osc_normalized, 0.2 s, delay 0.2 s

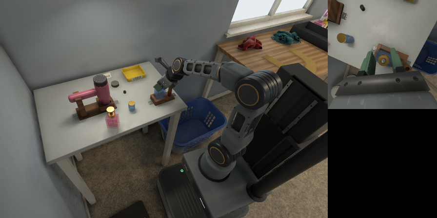R 209 -408 106, 36 -41 -84, -76 -65 -1, 38. Base. Camera 488 230 721, -30 -59 -75, -93 35 9

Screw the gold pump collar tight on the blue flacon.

[0.000, 0.008, -0.010, 0.169, 0.135, 0.001, 0.18, 0.000, 0.000, 0.000]
